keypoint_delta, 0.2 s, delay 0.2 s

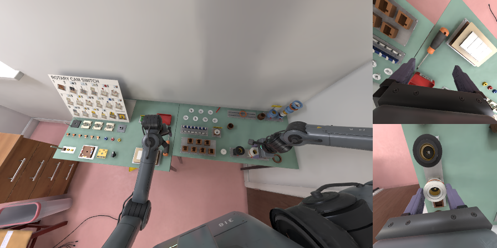R 405 734 133, 0 100 0, 9 0 100, 54. L -143 695 211, 0 100 0, -94 0 -33, 94. Base. Camera 821, 0 92 39, 100 0 0

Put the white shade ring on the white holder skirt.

R499501500455500535545500465 L500500500
